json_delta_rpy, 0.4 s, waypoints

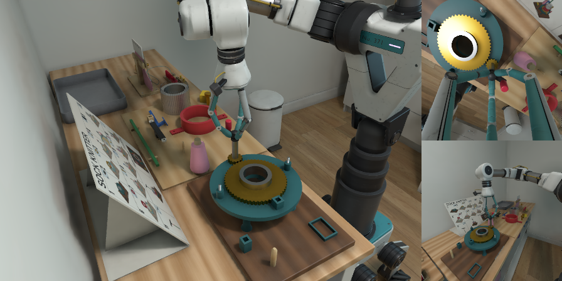R 467 -109 175, -4 -1 -100, 0 -100 1, 12, tips 0 -12 199, 10 7 199, -11 7 199. Base. Camera 863 452 648, -41 -70 -58, -85 53 -5

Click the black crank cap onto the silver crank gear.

{"arm": {"position": {"x": 0.3, "y": -0.2, "z": 1.5}, "grip": 0.16, "thumb": {"thumb_x": 0.0, "thumb_y": -10.3, "thumb_z": 0.1}, "index": {"index_x": 8.8, "index_y": 4.2, "index_z": -0.6}, "middle": {"middle_x": -9.1, "middle_y": 5.1, "middle_z": -0.5}}}
